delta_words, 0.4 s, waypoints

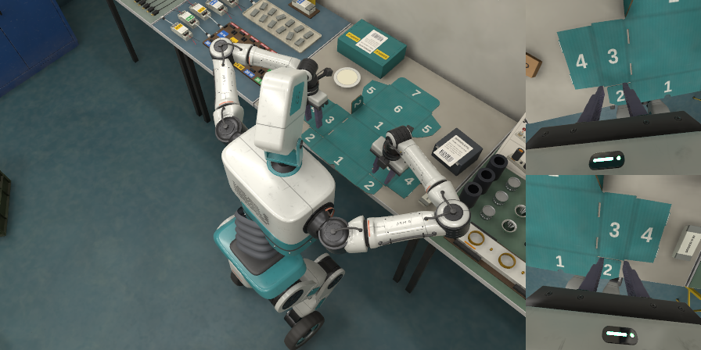R 280 1504 873, -7 99 9, 66 11 -74, 45. L 59 1504 1122, 8 99 -8, 67 -11 -74, 45. Base. Camera 1556, -8 86 51, 100 9 0

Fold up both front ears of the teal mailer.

R left 19 down 38 near 20 tipnear 2 tipright 1 L left 22 down 38 near 17 tipaway 1 tipleft 2 B500500500
